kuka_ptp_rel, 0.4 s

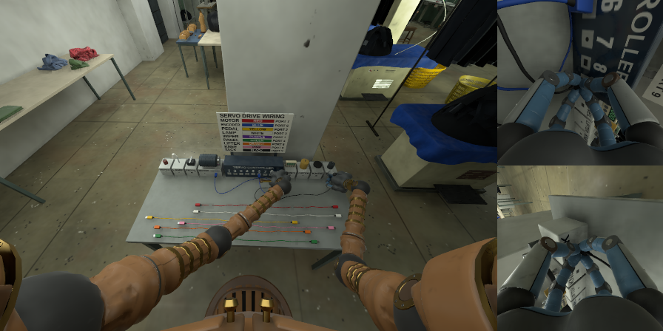R joints 48 17 -20 74 33 -52 -172, 769 -553 54, 72 2 -69, -48 74 -47, 10, tips 0 -12 173, 17 -5 175, -4 17 175, -10 0 172. L joints -28 28 -22 58 -26 -52 -76, 780 -196 53, 72 -7 -69, 53 71 47, 8, tips 0 11 174, 16 5 176, -4 -16 176, -11 -1 173. Torso joints 532. Base. Head 0 50. Camera 112 -4 973, 64 0 -77, 0 -100 0

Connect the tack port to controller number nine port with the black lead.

R: PTP_REL {A1 16.80, A2 1.23, A3 -22.87, A4 -1.32, A5 10.33, A6 10.63, A7 0.07}
R: GRIP(0.0)
R: SET_thumb({thumb_x 0.0, thumb_y 1.1, thumb_z -1.1})
R: SET_index({index_x -1.6, index_y -0.1, index_z -1.6})
R: SET_middle({middle_x 0.0, middle_y -1.7, middle_z -1.6})
R: SET_ring({ring_x 1.6, ring_y 0.1, ring_z -1.5})
L: PTP_REL {A1 -0.46, A2 -1.14, A3 -0.82, A4 -1.73, A5 -9.34, A6 4.58, A7 9.36}
L: GRIP(0.0)
L: SET_thumb({thumb_x 0.0, thumb_y -1.0, thumb_z -1.0})
L: SET_index({index_x -1.7, index_y 0.1, index_z -1.6})
L: SET_middle({middle_x 0.0, middle_y 1.7, middle_z -1.6})
L: SET_ring({ring_x 1.5, ring_y 0.0, ring_z -1.5})
